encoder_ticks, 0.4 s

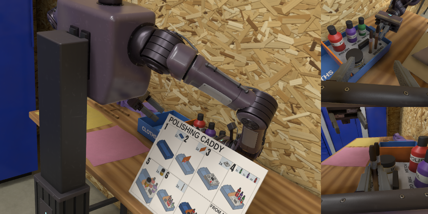R joints 53 50 -105 77 -2 62 40, 416 -99 107, -12 98 -14, 99 12 0, 13. L joints 65 69 -125 136 15 -20 -132, 334 46 180, 46 -70 -55, -83 -55 0, 80. Torso joints 881. Base. Camera -707 -1033 846, 64 66 -39, 74 -67 8
2656,2613,856,2920,2024,2758,2499,13,2789,2833,630,3593,2215,1825,552,80,881,0,0,2048

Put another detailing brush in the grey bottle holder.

2646,2600,857,2898,2027,2767,2496,0,2789,2833,631,3593,2214,1826,553,80,881,0,0,2048
